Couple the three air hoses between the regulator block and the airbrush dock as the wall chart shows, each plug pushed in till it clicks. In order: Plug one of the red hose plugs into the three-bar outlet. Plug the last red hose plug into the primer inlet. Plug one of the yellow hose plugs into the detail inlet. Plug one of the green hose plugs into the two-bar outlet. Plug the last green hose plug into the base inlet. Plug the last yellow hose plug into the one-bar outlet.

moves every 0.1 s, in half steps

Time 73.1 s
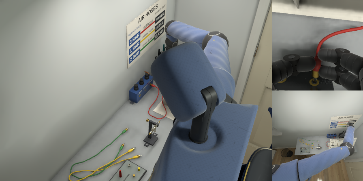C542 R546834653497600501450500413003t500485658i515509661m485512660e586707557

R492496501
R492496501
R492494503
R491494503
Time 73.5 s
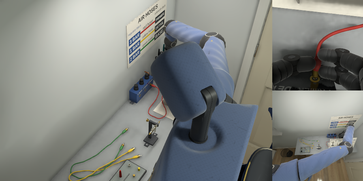C542 R544834654497600501450500413003t500485658i515509661m485512660e583708557

R488496502
R488496502
R487494505
R485496506
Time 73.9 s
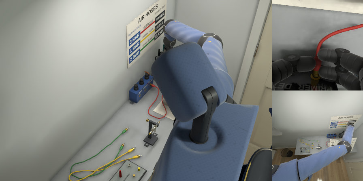C542 R543834655497600501450500413003t500485658i515509661m485513660e580709557

R481496507
R481496507t500518488m500483490
R481494505
R502496493
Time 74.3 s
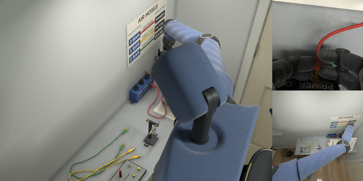C542 R543834656497600501450500413003t500486658i515509661m485513660e578710557

hold
R502496495
R494494496500500500500
R494494496
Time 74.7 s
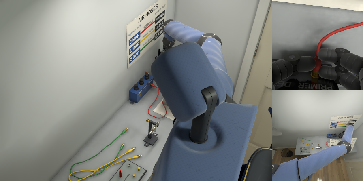C542 R543834656497600501450500413003t500486658i515509661m485512660e580709557

hold
hold
R500494494
R502494493
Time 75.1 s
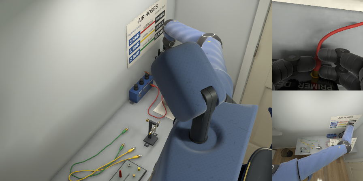C542 R543834655497600501450500413003t500486658i515509661m485512660e580709557

R498494494
R495494498t500518489m500484491
Rt500511493i500491493m500490494
Rt500500498i500503497m500501498
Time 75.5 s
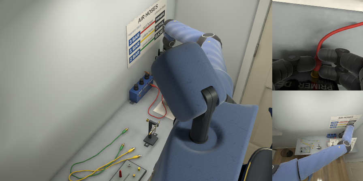C542 R543834656497600501450500413003t500485658i515510661m485513660e580709557

Rt500494501i500510499m500507500
Rt500493501i500510499m500507500
R500496494t500493501i500509500m500507500
Rt500497501i500504501m500506501
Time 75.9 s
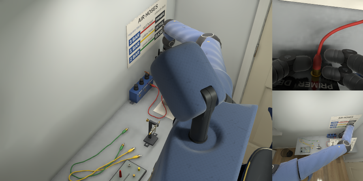C542 R542834656497600501450500413019t500478658i515520660m485519659e580709557

Ri500501500
Rt500501500i500499500
hold
R504488492503502501500i500499500
R507466485504502501500m500501500
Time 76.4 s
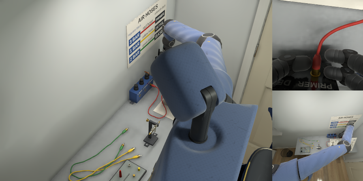C542 R542833656497600502450500414019t500479659i515520660m485522660e581709557

R511448477508504499500m500500501
R503456467513508502500m500498500
R494472460518510502500e564436496
R489482457518510504500
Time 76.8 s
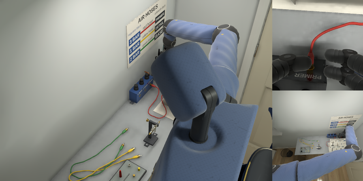C542 R542826650498599511446509416019t500479658i515520660m485521661e598695556

R487482458518510504500
R485484452520514503500
R475484431524520506500
R464486407525528510500
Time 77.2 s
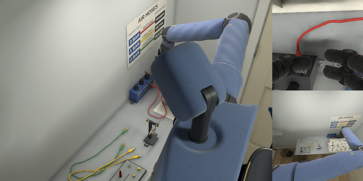C542 R538823641498596527437520425018t500479658i515520660m485520660e607679554

R454486393519532510500
R449488391510536511500
R444492395503536514500
R442496400497536516500
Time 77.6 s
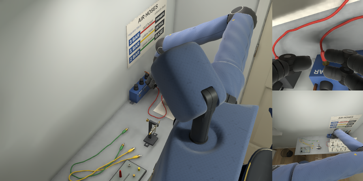C542 R527821619499593537419521446018t500479658i515520660m485520660e609674554

R442496400495538517500
R441498398494540517500
R442500395496540523500
R447504396499540526500
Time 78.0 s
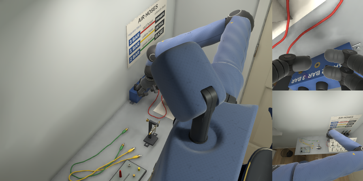C542 R514821598496593536405507471018t500479658i515520660m485520660e608678554

R448506393498540529500
R448506393496538529500
R449502395495538527500
R449502397494538524500
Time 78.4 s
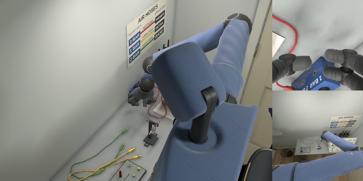C542 R503823577488592537401487499018t500479658i515520660m485520660e606683554

R445502397490540521500
R445500397489540517500
R445498397488540515500
R451498395485542512500e449578502
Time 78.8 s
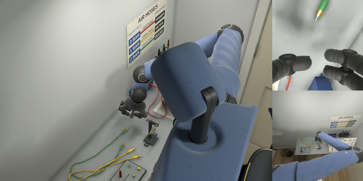C542 R491823555485593535408475529018t500479658i515520660m485520660e600698555

R465498392482542509500e451570501
R480498388481540507500
R500500383480538503500
R511504385478536497500
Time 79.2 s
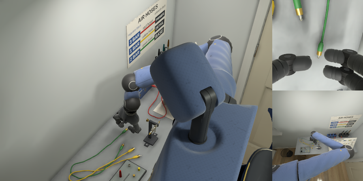C542 R486824532488596526422475557018t500479658i515520660m485520660e591712554

R515512390474536493500
R514524399472532487500e454542496
R511538419475526484500e448524502
R508548442482518485500e453510505
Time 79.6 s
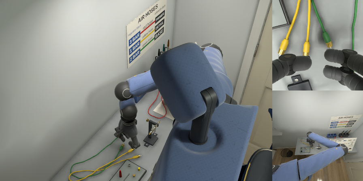C542 R488829511498599510436491577018t500479658i515520660m485520660e581721554

R505548468488510491500e469500503
R503536486e489492504
R503518497497502499500e497492503
R503504497e501494502
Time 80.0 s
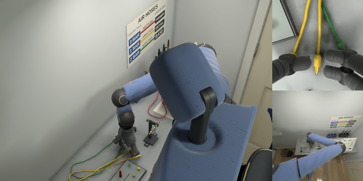C542 R489837507503600505440498580018t500479658i515520660m485520660e575721554

R501498497500500500500
hold
R501498497
R506506500
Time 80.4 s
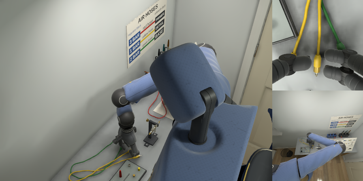C542 R489837507503600505440498580018t500479658i515520660m485520660e575721554

R510512503
R507514502
R504512499
hold
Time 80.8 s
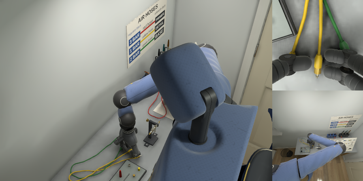C542 R490840508503600505440498580018t500479658i515520660m485520660e576721554

R499502498t500504500i500495500m500495499
R499502498t500504501
Ri500495500m500495500
Rt500504501i500495500m500495500
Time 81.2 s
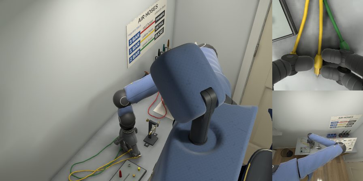C542 R491840508504600504440499580010t500483658i515515660m485516660e576721554

Rt500503500i500495500m500495500
Rt500504500i500495500m500495500
Rt500501500i500495500m500499500
Rt500499500i500499500
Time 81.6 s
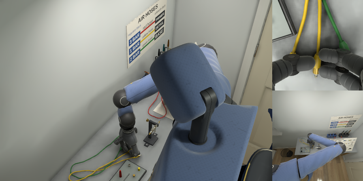C542 R490840508503600504440499580005t500484659i515511660m485513660e576721554

Rt500507496i500495497m500494497
Rt500514491i500490493m500488493
Rt500519488i500486491m500484491
hold
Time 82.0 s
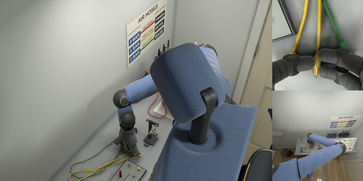C542 R490840508503600505440498580004t500484659i515510659m485512660e576721554

Rt500520487i500485492m500484491
Rm500482491
Rt500516490i500494498m500478487
Rt500512494i500493498m500483490
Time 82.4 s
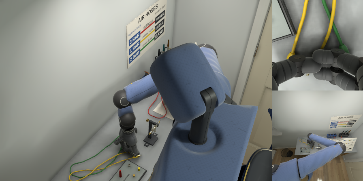C542 R490840508503600505440498580000t500494653i515502654m485503656e577722554

Rt500510495m500491496
Rt500511495
Rt500512494i500491498m500491495
hold
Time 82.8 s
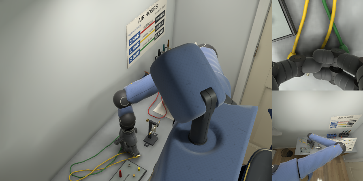C542 R490840508503600505440498580000t500495654i515502655m485503657e577721554

R501502497500498500500t500512493i500490497m500490494
R503504503500492500500
R504504511500486500500
R507504519500480500500t500512493
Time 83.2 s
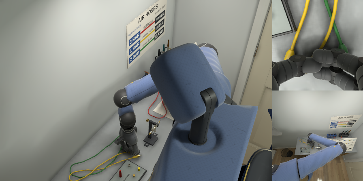C542 R490840510503600505434498576000t500495654i515502655m485503657e577721554

R510504526500474500500m500489494
R513504529500472500500
R511502524501476502500
R509502512501486502500t500509495i500494498m500492495
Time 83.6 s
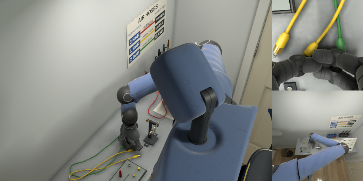C542 R492841515501600505422498563000t500495655i515502655m485503658e581717555

Rt500508495i500495499m500493495
R503500497
R501496497t500513492i500489496m500489493
Rt500507496i500496499m500495496
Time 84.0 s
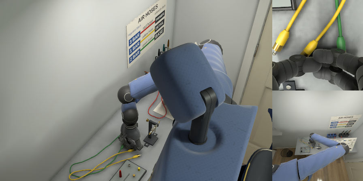C542 R492840515501600505422498562000t500495656i515502656m485503658e582716555

R501498497t500506497i500497500m500496497
Rt500504498i500499500m500498498
Rt500505497i500497499m500496497
Rt500506497m500495497
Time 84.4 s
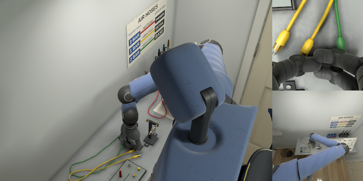C542 R492840515501600505422498562000t500494656i515503657m485504659e582716555

Rt500507496i500496499m500494496
Rt500504497i500498500m500496497
Rt500501499i500501501m500499499
Rt500499500i500502502m500500499
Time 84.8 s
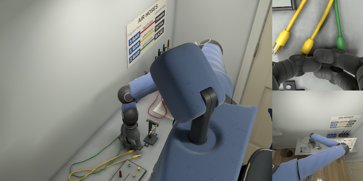C542 R492840515501600505422498562000t500494657i515503657m485504659e582716555

Rt500498501i500503502m500501500
Rt500496501i500504502m500502500
hold
Rm500501500
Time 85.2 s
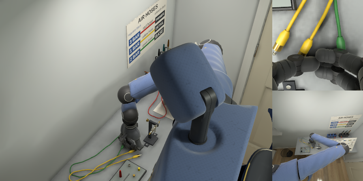C542 R492840515501600505422498562000t500491657i515507659m485506659e582716555

Rt500503498i500499499m500497498
Rt500510494i500492496m500491495
Rt500516489i500486492m500486491
Rt500512492i500489494m500489494
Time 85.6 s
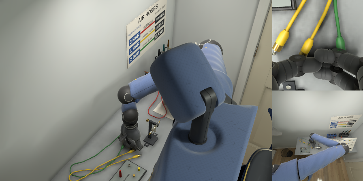C542 R492841515501600505422498562000t500495655i515504657m485503658e582716555

Rt500507495i500494496m500493496
Rt500502499i500498499m500498499
Rt500499500i500501500m500501500
Rt500496502i500503502m500503501
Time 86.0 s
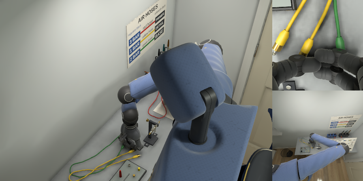C542 R492841515501600505422498562000t500493655i515505658m485505658e582716555

Rt500496502i500504502m500503501
hold
Ri500502501
Rt500506497i500494497m500495497
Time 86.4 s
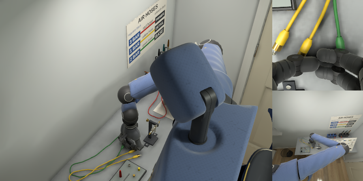C542 R492840515501600505422498562000t500491657i515508659m485507659e582716555

Rt500513492i500488493m500489494
Rt500516489i500485491m500486492
Rt500512492i500490494m500489494
Rt500507495i500494496m500493496
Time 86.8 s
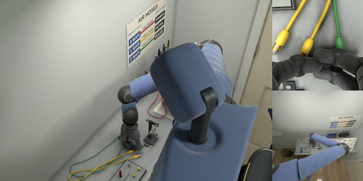C542 R492841515501600505422498562000t500495654i515503657m485503657e582716555

Rt500503498i500497498m500497498
Rt500499500i500501500m500501500
Rt500496502i500503501m500503501
Rt500495503i500504502m500504502
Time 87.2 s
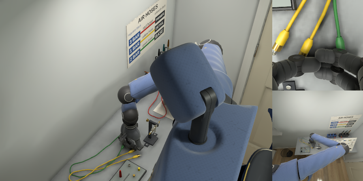C542 R492841515501600505422498562000t500493655i515506658m485505658e582716555

Rt500496502
Rm500502501
Rt500506497i500494497m500494497
Rt500514492i500488493m500488493
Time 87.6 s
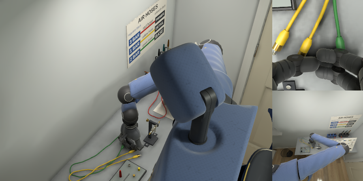C542 R492841515501600505422498562000t500492656i515506658m485506658e582716555

Rt500517489i500486491m500486491
Rt500512492i500490494m500490494
Rt500507495i500494496m500494496
Rt500503498i500497498m500497498
